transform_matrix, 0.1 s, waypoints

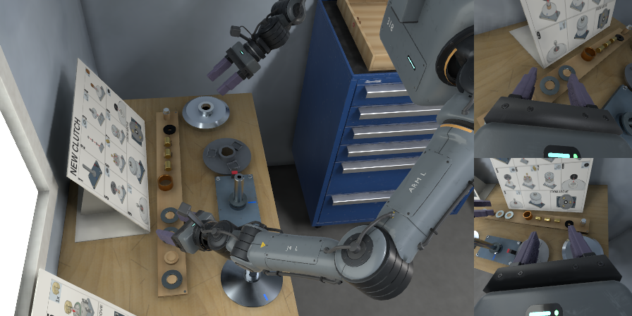R 449 -265 200, 77 29 -57, 35 -94 0, 58. L 590 121 75, 60 -58 -54, -70 -72 0, 62. Base. Camera 526 782 1073, -9 -65 -75, -99 10 3
right matrix: 0.535 0.352 0.769 0.449 0.205 -0.936 0.286 -0.265 0.820 0.004 -0.572 0.200; gripper: 0.058
left matrix: 0.385 -0.697 0.604 0.590 -0.380 -0.717 -0.585 0.121 0.841 -0.004 -0.541 0.075; gripper: 0.062
base: 0.000 0.000 0.000

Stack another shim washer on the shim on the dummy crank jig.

right matrix: 0.535 0.350 0.769 0.450 0.203 -0.937 0.286 -0.265 0.820 0.003 -0.572 0.201
left matrix: 0.394 -0.697 0.599 0.590 -0.380 -0.717 -0.585 0.121 0.837 0.003 -0.547 0.075
base: 0.000 0.000 0.001
